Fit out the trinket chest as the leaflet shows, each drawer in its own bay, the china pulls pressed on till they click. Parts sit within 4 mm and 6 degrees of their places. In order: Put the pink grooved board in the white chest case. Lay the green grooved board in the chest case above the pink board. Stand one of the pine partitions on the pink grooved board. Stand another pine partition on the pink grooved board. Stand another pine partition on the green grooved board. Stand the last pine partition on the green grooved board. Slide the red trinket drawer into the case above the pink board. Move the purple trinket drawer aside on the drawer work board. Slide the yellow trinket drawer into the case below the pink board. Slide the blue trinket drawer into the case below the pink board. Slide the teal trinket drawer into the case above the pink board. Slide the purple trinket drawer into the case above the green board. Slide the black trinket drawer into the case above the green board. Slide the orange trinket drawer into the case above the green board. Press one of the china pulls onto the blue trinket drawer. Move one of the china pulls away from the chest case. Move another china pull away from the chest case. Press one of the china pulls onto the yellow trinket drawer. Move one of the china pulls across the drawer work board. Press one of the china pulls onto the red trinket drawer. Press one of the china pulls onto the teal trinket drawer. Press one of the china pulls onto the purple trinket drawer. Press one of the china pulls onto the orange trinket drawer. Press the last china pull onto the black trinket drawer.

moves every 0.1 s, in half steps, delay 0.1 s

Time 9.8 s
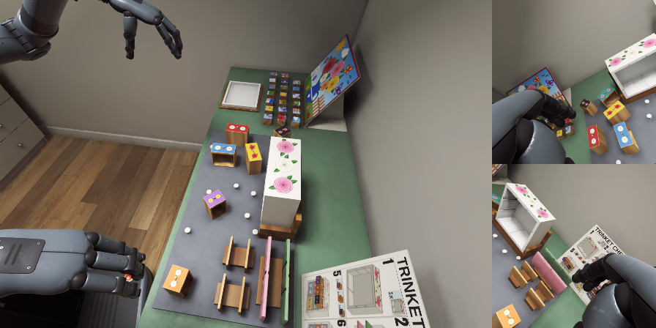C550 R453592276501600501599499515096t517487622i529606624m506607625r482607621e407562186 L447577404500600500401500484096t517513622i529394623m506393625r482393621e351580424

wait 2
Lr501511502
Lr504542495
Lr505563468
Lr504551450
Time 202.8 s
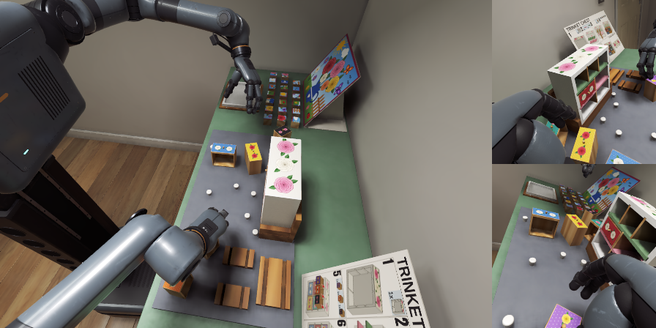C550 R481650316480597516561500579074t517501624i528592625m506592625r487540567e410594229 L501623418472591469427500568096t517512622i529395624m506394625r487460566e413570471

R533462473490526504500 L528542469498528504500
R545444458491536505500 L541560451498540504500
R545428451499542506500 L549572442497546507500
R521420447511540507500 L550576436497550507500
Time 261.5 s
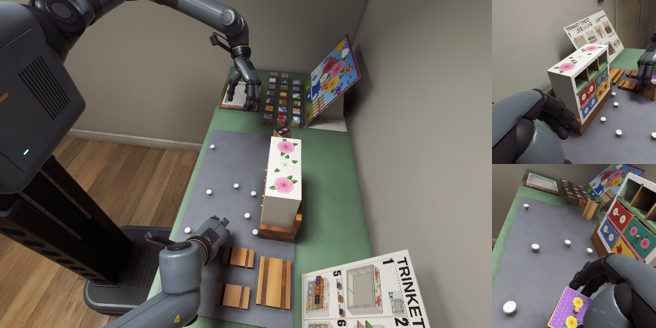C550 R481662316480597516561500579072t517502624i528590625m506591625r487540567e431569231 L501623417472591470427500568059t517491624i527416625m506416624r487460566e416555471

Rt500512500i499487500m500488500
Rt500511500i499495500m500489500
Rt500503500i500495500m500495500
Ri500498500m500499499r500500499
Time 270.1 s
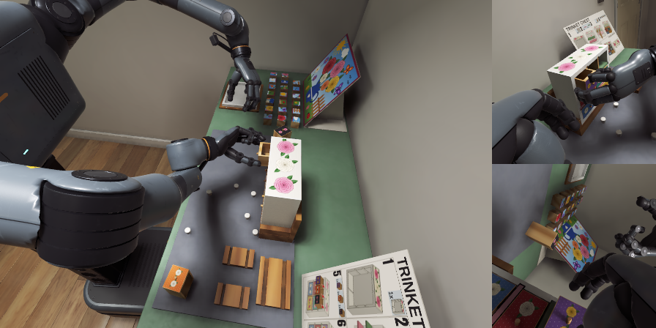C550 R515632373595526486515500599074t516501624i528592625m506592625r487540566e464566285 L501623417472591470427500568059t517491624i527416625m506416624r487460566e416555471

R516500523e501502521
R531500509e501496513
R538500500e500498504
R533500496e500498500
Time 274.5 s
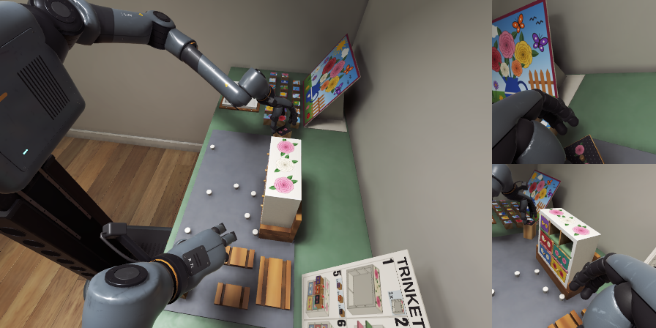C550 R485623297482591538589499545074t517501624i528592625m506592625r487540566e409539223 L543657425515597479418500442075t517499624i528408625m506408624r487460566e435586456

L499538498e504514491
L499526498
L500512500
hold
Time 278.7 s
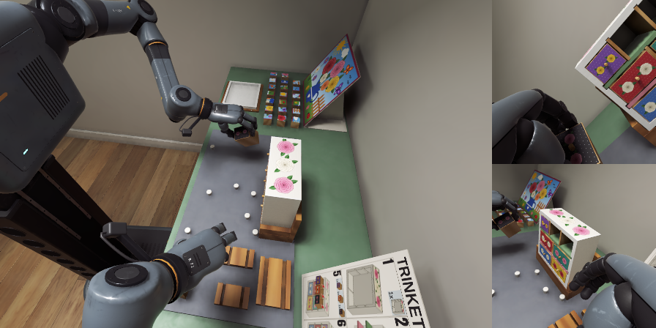C550 R484623298482591538589499545074t517501624i528592625m506592625r487540566e409539223 L502639394552584517415548522049t516488624i526422625m506422624r487458557e418580467

L454484437534540479500
L460486435536538478500t503478496r500499500
L465488435536538478500e519512488
L469490435535538481500
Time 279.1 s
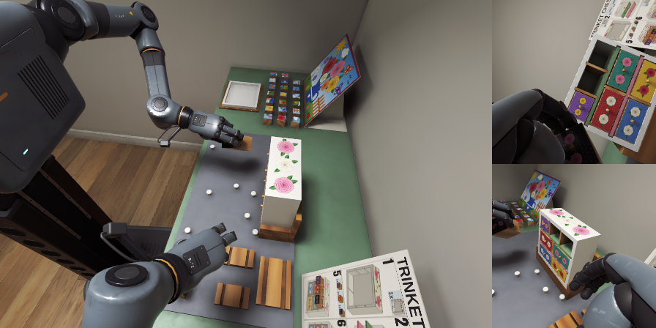C550 R484623298482591538589499545074t517501624i528592625m506592625r487540566e409539223 L493635380571568520436550558049t517488624i526422625m506422624r486457557e420584466

L476492435535538481500
L482494433536540478500
L488496435536540478500
L493496436535538481500
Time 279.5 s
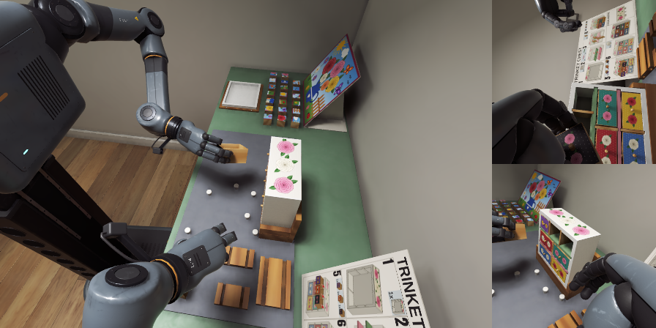C550 R484623298482591538589499545074t517501624i528592625m506592625r487540566e409539223 L489633365586550513465538585049t517488623i526422625m506422624r486457557e425586462

L500498434535538481500e541498479
L506502433537540480500e548494475
L517504433534540479500e548496471
L527508437531536481500e548494468
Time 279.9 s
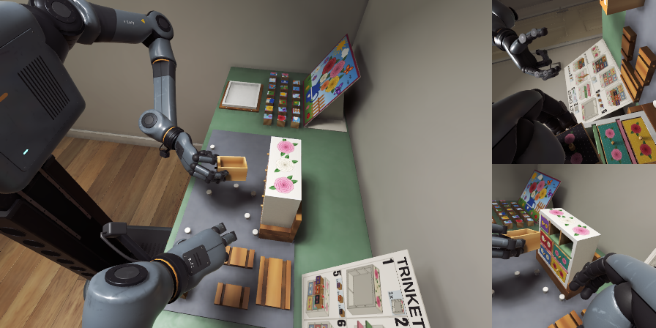C550 R484623298482591538589499545074t517501624i528592625m506592625r487540566e409539223 L491633350594533498497516599049t517488623i526422625m506422624r486457557e434586457

L534508448527528486500
L540506461520520490500
L536502478510512494500
L527500490
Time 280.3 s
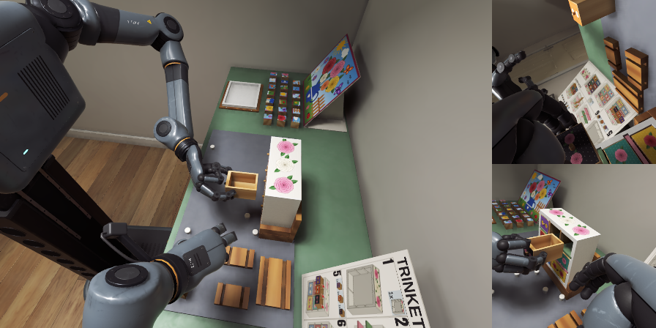C550 R485623297482591538589499545074t517501624i528592625m506592625r487540566e409539223 L499634341596526487513500599049t517488623i526422625m506422624r486457557e442585451

L514500496
hold
hold
L503498501502502499500
L507498500504504500500
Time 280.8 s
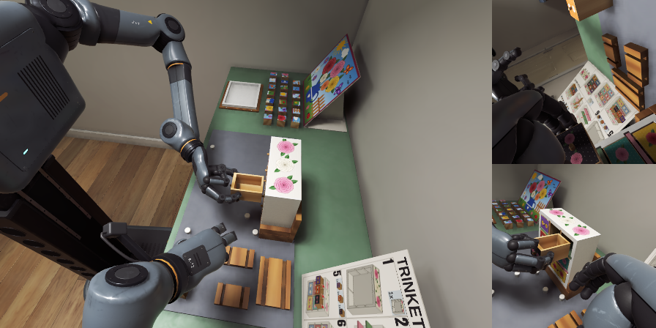C550 R484623298482591538589499545074t517501624i528592625m506592625r487540566e409539223 L501634340596526487514500599049t517488623i526422625m506422624r486457557e443585450

L507498500
L507498500500500500500
L507498500
L508500498
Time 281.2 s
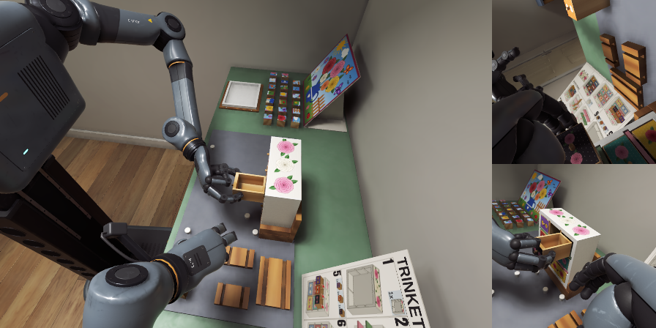C550 R485623298482591538589499545074t517501624i528592625m506592625r487540566e409539223 L503634340596526486515499599049t517488623i526422625m506422624r486457557e443584450

L508500498
L509500499t501478497
hold
hold
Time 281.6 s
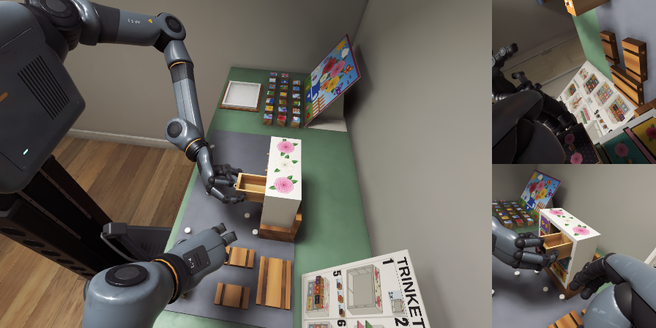C550 R485623298482591538589499545074t517501624i528592625m506592625r487540566e409539223 L504634340596526486515499599049t517488623i526422625m506422624r486457557e444585449

hold
L511500498
L524500497
L533500496
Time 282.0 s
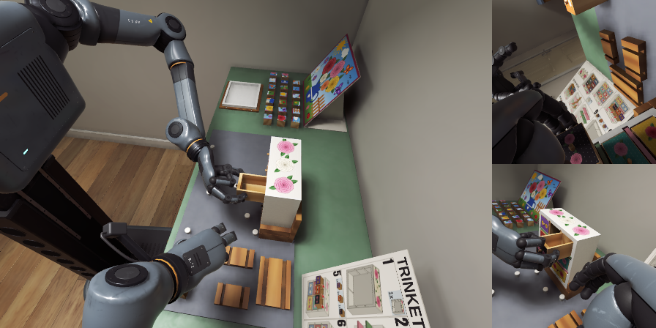C550 R484623298482591538589499545074t517501624i528592625m506592625r487540566e409539223 L506634340596526486515499599049t517488623i526423625m506422624r486457557e445585448

L535500495e513498487
L533500496e513496487
L527500498e508500490
Le504502495
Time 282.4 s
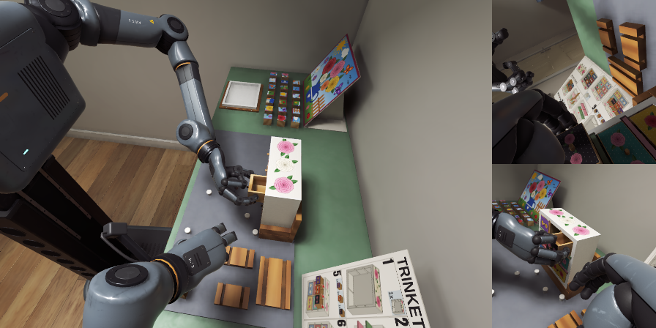C550 R485623297482591538589499545074t517501624i528592625m506592625r487540566e409538223 L513634339596526486515499599049t517488623i526423625m506422624r486457557e447585446

hold
L500500500
hold
L500500500499500498500t501483498i500508499m500508498
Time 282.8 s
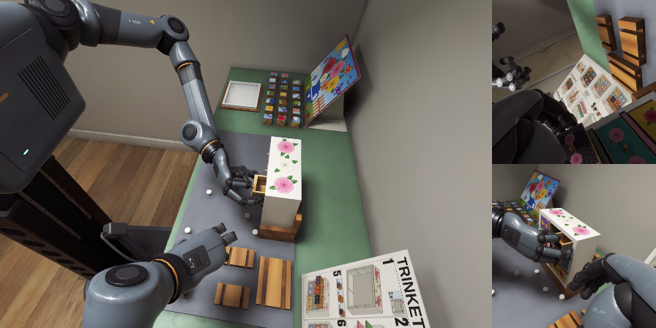C550 R484623298482591538589499545074t517501624i528592625m506592625r487540566e409539223 L515634339596526486515499599049t517488623i526423625m506422624r486457557e447585446

Lt500494500i500503500m500503500
Lt500501500i500499500m500499500
Lt500501500i500499500m500499500
Lt500501500i500498500m500498500
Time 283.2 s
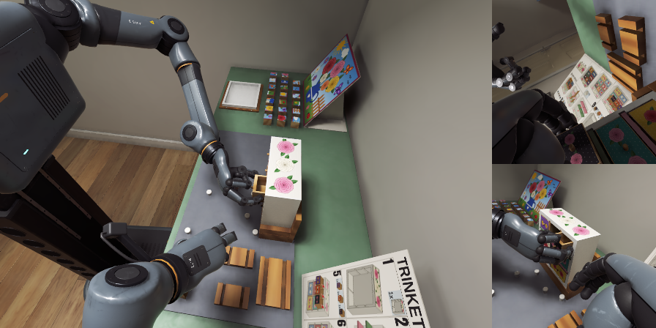C550 R484623298482591538589499545074t517501624i528592625m506592625r487540566e409539223 L514634339596525486515499599053t517490624i526421625m506421625r486457557e447585446

Lt500502500i500498500m500498500
Lt500505500i501494500m500494500r500501501
Lt500509500i501489500m500489500r500501505
Lt500507500i501490500m500489500r500501505
Lm500493500r500501505
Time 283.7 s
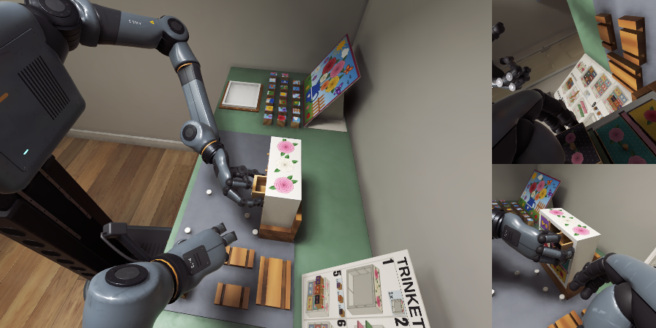C550 R484623298482591538589499545074t517501624i528592625m506592625r487540566e409539223 L515634339596525486515499599068t517497624i527412625m506412625r487458560e447585446

Lr500501505
Li500499500r500501504
L497500499r500501503
L485498498500498500500
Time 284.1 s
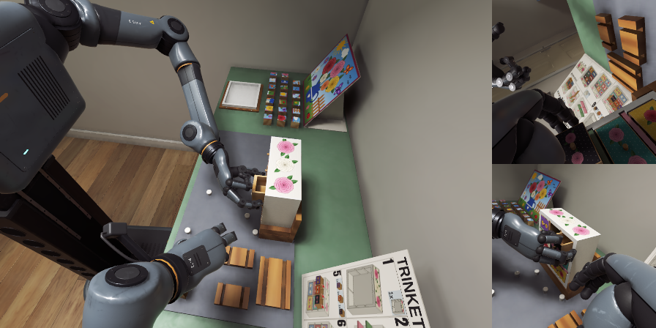C550 R485623298482591538589499545074t517501624i528592625m506592625r487540566e409539223 L514634339596525486515499599075t516499624i528408625m506408625r487459565e447585446

L472496493500494500500
L471494483500488500500
L476494473500482500500
L494494468500480500500e522516460
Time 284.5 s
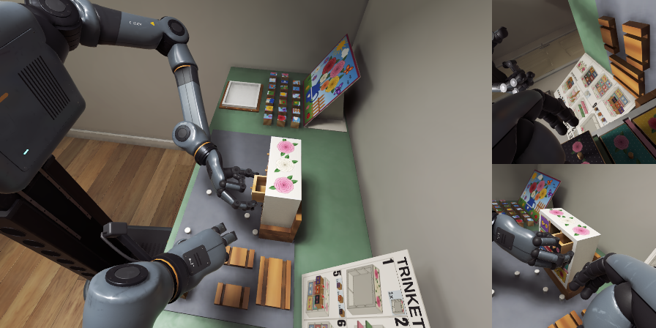C550 R484622298482591538589499545074t517501624i528592625m506592625r487540566e409539223 L509633336596525492508499600075t516499624i528408625m506408625r487460566e448587443

L514494470500482500500e526510458
L532498480
L540498489500496500500
L533498496
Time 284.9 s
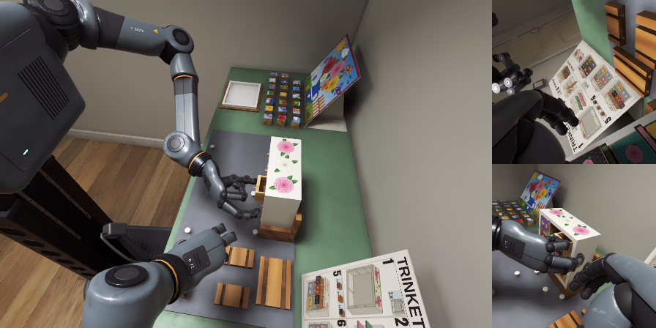C550 R485623297482591538589499545074t517501624i528592625m506592625r487540566e409539223 L514632331597525502498499600075t516499624i528408625m506408625r487460566e452589436

L522500498
L513500499
hold
L503498501t500498500
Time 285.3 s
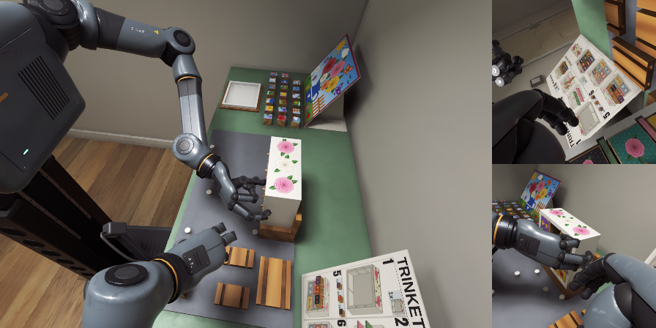C550 R484622298482591538589499545074t517501624i528592625m506592625r487540566e409539223 L517632331597525503497499600076t517500623i528408625m506408625r487460566e453589435

L499500503
L499500503t500497500
hold
hold
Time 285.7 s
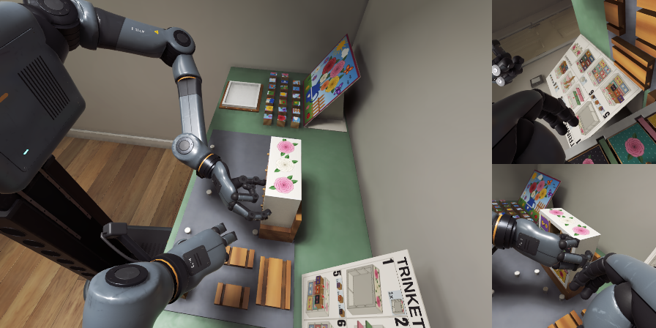C550 R485623298482591538589499545074t517501624i528592625m506592625r487540566e409539223 L517632331597525503497499600074t517499623i528408625m506408625r487460566e453589435

hold
R492514495501488502500 L485500502500500504500
R485532491502472503500 L470500504499498510500
R477546489504460502500 L459500506496496521500t500501500
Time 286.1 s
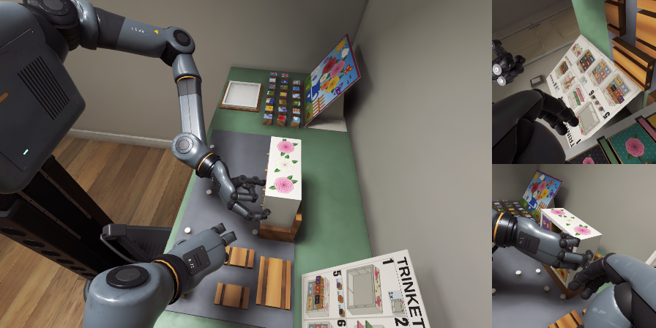C550 R483625297478590537586500551074t517501624i528592625m506592625r487540566e410541223 L515632331596527503497499600073t517498623i528408625m506408625r487460566e452589436

R473554486504454502500 L458498507495492534500e503476512
R469560484505450504500 L462498511495488545500
R469562484503446505500 L469498514493486554500
R469562484503446505500 L475498520492484556500
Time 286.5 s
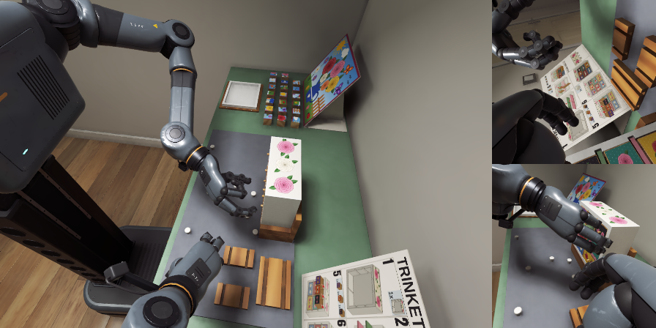C550 R477637293464589529563500578074t517501624i528592625m506592625r487540566e419548225 L506633333584553508490501599074t517498623i528408625m506408625r487460566e453582440

R470558486502450503500 L478498525492480556500
R475548490502458503500 L486496534493478554500e507444515
R479538492501468502500 L493496542493478554500
R488520496501482502500 L499496552494476555500
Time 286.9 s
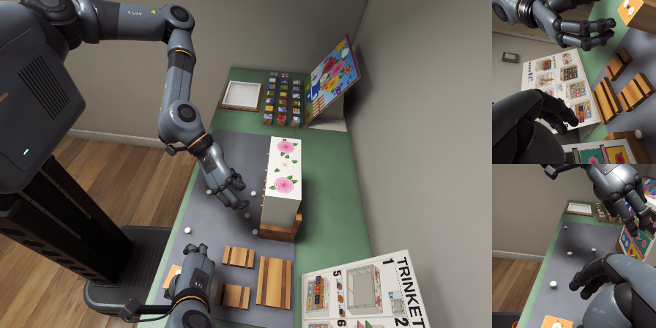C550 R470649290454587516532500595074t517501624i528592625m506592625r487540566e428555228 L501633340554583514475500597074t517498623i528408625m506408625r487460566e454571443

L506494562493474554500
R500500500 L513492579490472553500
L519492592488472550500
L522488604488472545500
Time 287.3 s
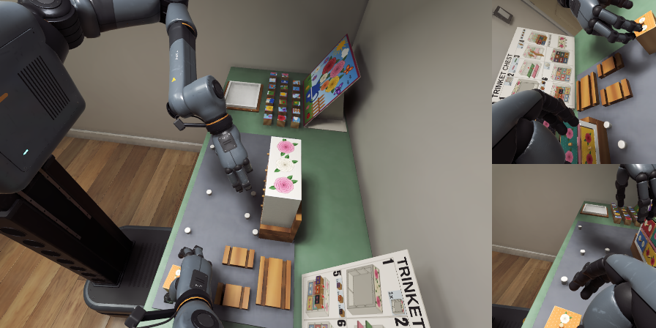C550 R469650290452587514527499596074t517501624i528592625m506592625r487540566e429556229 L502632355515598515458493590074t517498623i528408625m506408625r487460566e449559451

L523486613485472540500
L520486619482474535500
L515486623480474529500
L506484623478476525500
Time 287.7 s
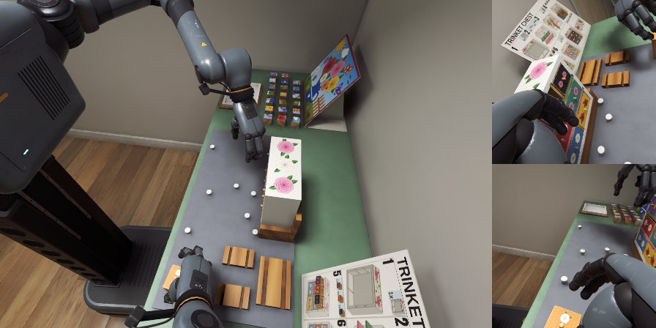C550 R469651290452587514527499596074t517501624i528592625m506592625r487540566e429556229 L506629380486599502443490582074t517498623i528408625m506408625r487460566e438552460

L497484621477480519500e443482533
L487484616474480516500e441482530
L481482610475480513500e440484525
L477486592477484509500e446486519
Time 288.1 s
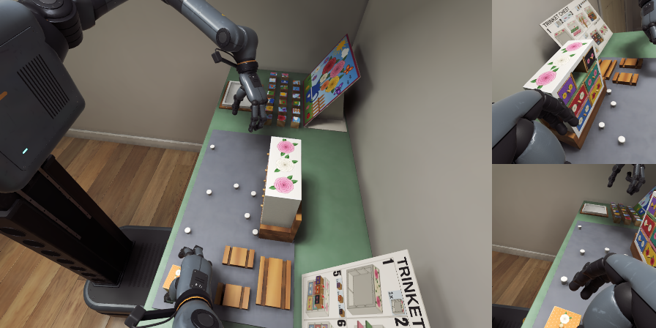C550 R469651290452587514527499596074t517501624i528592625m506592625r487540566e429556229 L505625406474595481431496572074t517498623i528408625m506408625r487460566e424548467

L478488568483490506500
L488494538490494504500
L496498509497498502500
hold
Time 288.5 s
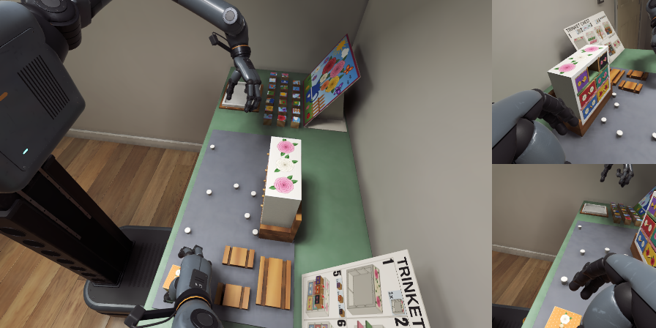C550 R469650290452587514527500596074t517501624i528592625m506592625r487540566e429556229 L501623418473591469426501568074t517498623i528408625m506408625r487460566e419547469

hold
hold
hold
L498502501
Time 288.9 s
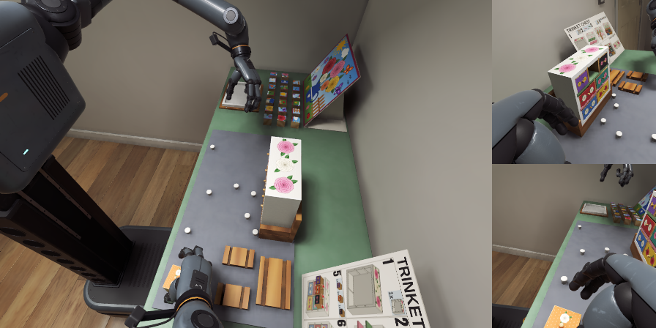C550 R469650290452587514527499596074t517501624i528592625m506592625r487540566e429556229 L501623418472591469426501568074t517498623i528408625m506408625r487460566e419547469

hold
hold
hold
R496516500
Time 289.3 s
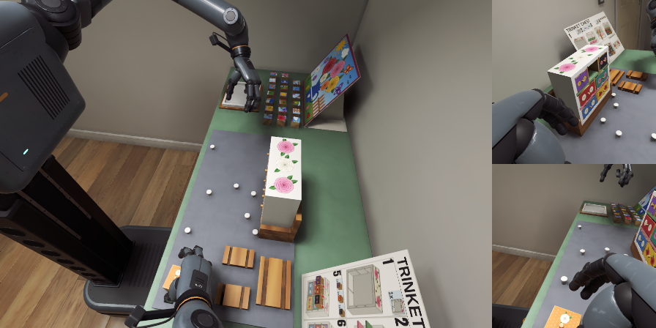C550 R469650290452587514527499596074t517501624i528592625m506592625r487540566e429556229 L501623418472591469426501568074t517498623i528408625m506408625r487460566e419547469

R492534502499498498500
R489544502
R492544502
R494536501
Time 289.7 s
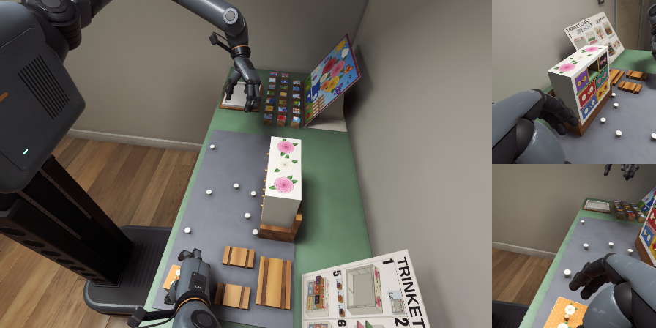C550 R468659290453587513526500596074t517501624i528592625m506592625r487540566e430560230 L501623418472591469426501568074t517498623i528408625m506408625r487460566e419547469

R494524501
R497512499
hold
hold
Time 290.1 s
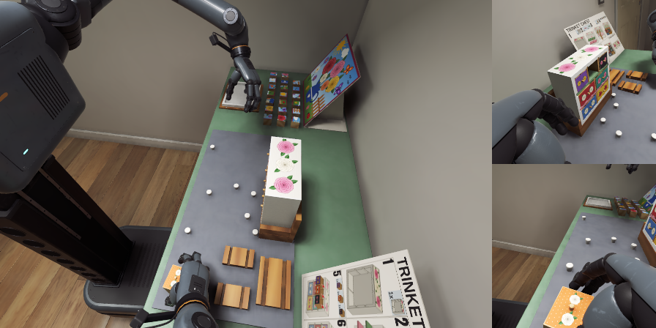C550 R467662290453587513526500596074t517501624i528592625m506592625r487540566e431562230 L501623418472591469426501568074t517498623i528408625m506408625r487460566e419547469

Rt500503500i500498500m500497500
Rt500509500i499493500m500492500
Rt500512500i499489500m500488500
Rt500512500i499489500m500488500
Rt500501500i500501500m500499500
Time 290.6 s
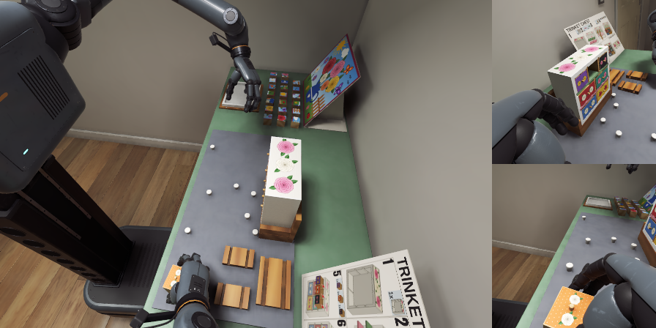C550 R467662290453587513526500596052t517512624i527581625m506581625r487540566e431562230 L501623418472591469426501568074t517498623i528408625m506408625r487460566e419547469

Rt500506500i500499500m500498499r500500499
Rt501514498i500495499m500494498r500500497
Rt501521497i499490499m500490498
Rm500490498r500500497
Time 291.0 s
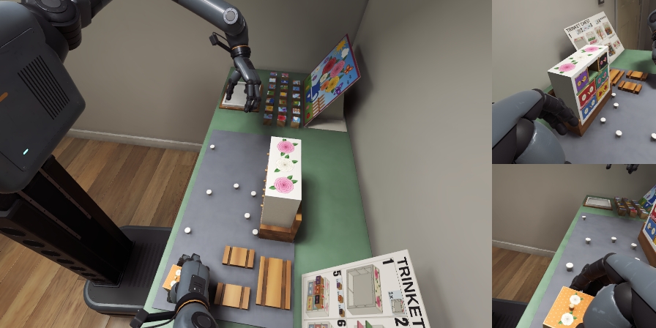C550 R467662290453587513526500596050t517515623i527581625m506581624r487541564e431562230 L501623418472591469426501568074t517498623i528408625m506408625r487460566e419547469

Rt501521497i499488499m500487498r500500497
Rr500500497
Ri499489499r500500497
Rt502522496r500500497
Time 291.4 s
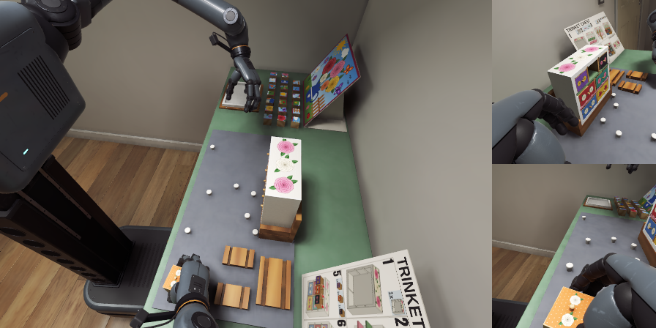C550 R467662290453587513526500596049t517514624i527580625m506579625r487541560e431562230 L501623418472591469426501568074t517498623i528408625m506408625r487460566e419547469

R500494500
R500488500i499490499r500501498
R500480500
R500474500e498480497
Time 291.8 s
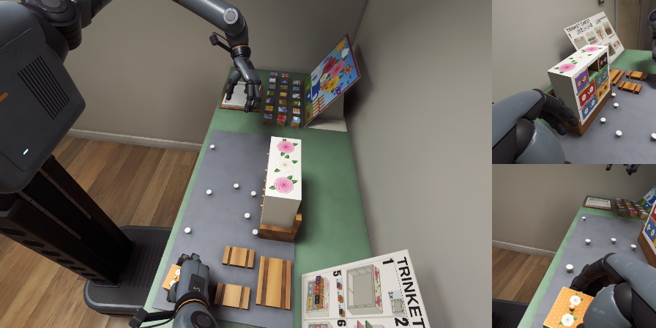C550 R467660290453587513526500596049t517514624i527580625m506579625r487541558e430561230 L501623418472591469426501568074t517498623i528408625m506408625r487460566e419547469

R500474500r500501499e496478498
R498480501
R498488501
hold
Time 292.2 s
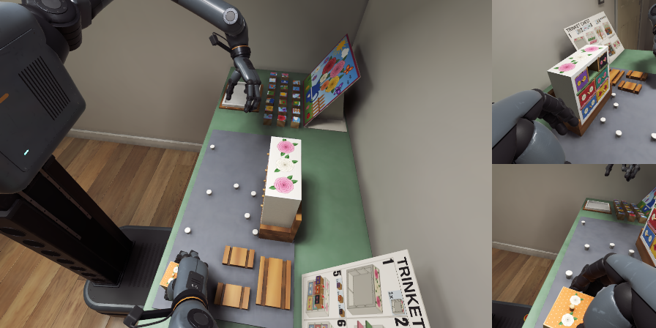C550 R467656290453587513526500596049t517514624i527580625m506579625r486542557e429557229 L501623418472591469426501568074t517498623i528408625m506408625r487460566e419547469

hold
hold
R497496525502496487500
R494490555505492474500
R491484581508488460500
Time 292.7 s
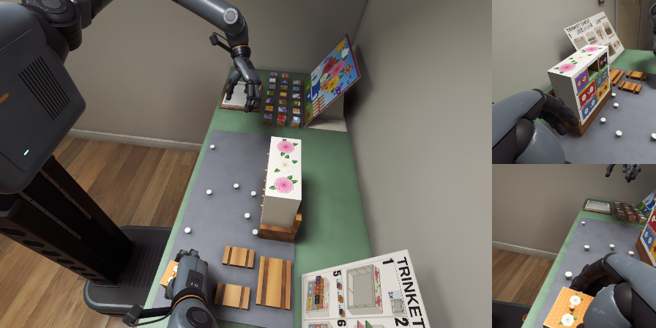C550 R467655294458590513524497597049t517514624i527580625m506579625r486542557e428557229 L501623418472591469426501568074t517498623i528408625m506408625r487460566e419547469

R493484596507484451500
R500484606507484446500
R506484612508486444500
R512480610508490441500
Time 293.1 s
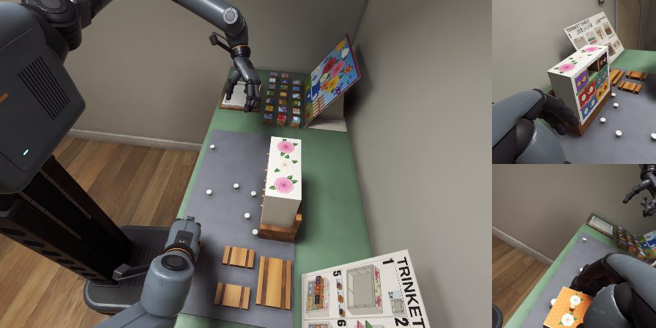C550 R467652316492599515510486599049t517514624i527580625m506579625r486542557e429559229 L501623418472591469426501568074t517498623i528408625m506408625r487460566e419547469

R518474609506492442500
R523470606504494441500
R528466603501498441500
R533462595499504442500
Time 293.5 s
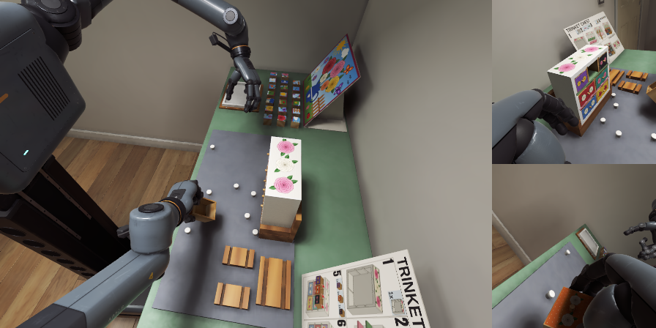C550 R473646339535592518497482598049t517514624i527580625m506579625r486542557e440560237 L501623418472591469426501568074t517498623i528408625m506408625r487460566e419547469

R538458585496508444500
R545458566490512445500
R550464547487516449500
R558472525484520456500
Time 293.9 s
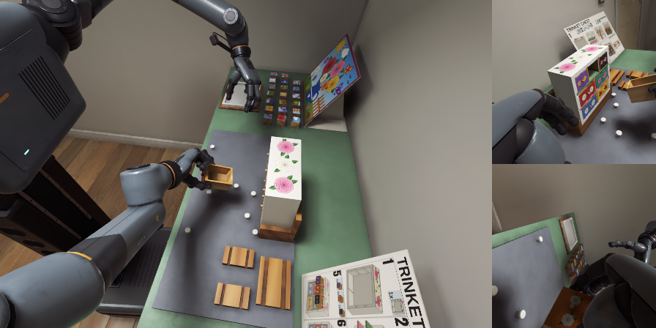C550 R484636356570571510497488599049t517514624i527580625m506579625r486542557e455553256 L501623418472591469426501568074t517498623i528408625m506408625r487460566e419547469

R565480509481524462500
R564492498483520473500
R561500493487516482500
R550502490491510489500e507498519
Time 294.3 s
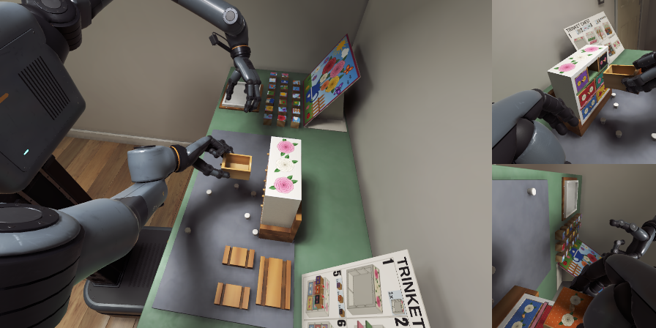C550 R497632357585552491511499599049t517514624i527580625m506579625r486542557e460553266 L501623418472591469426501568074t517498623i528408625m506408625r487460566e419547469

R535500492e503494512
R517500497499502498500
hold
hold
